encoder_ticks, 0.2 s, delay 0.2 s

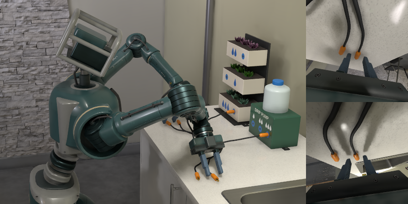R joints 128 34 -134 114 -88 97 -27, 419 -300 26, 5 -67 -74, 100 7 1, 36. L joints 126 19 -129 103 -69 94 -16, 417 198 26, -8 56 -83, -99 -14 0, 36. Torso joints 306. Base. Camera -196 -1672 791, 26 91 -33, 96 -27 2
3499,2430,520,3350,1043,3153,1742,36,3476,2264,577,3220,1264,3116,1866,36,306,0,0,2048

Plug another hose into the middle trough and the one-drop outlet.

3486,2428,517,3350,1034,3145,1752,36,3464,2263,573,3222,1254,3106,1873,36,306,0,0,2048
